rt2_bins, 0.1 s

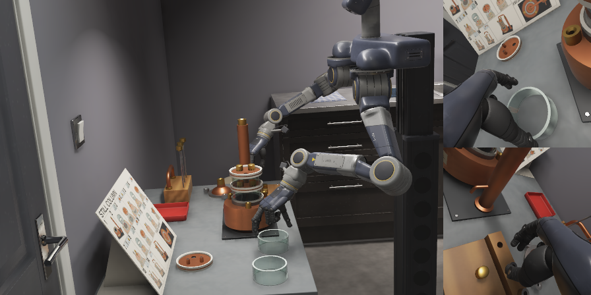R 437 -280 102, 4 4 -100, 77 63 5, 32, tips 15 23 124, 23 70 126, 7 70 126, -10 40 66, -22 39 59. L 409 234 64, 0 0 -100, -94 -33 0, 96, tips 15 12 123, 24 -105 125, 7 -106 125, -10 -40 66, -21 -39 60. Base. Camera 487 1875 753, 4 -97 -24, -100 -2 -8

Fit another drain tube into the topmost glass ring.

0 133 123 121 127 128 128 170 128 128 128 128 128 128 128 128 128 128 128 128 128 128 128 128 128 128 128 128 128 1 128 128 128 128 128 128 128 128 128 128 128 128 128 128 128 128 128 128
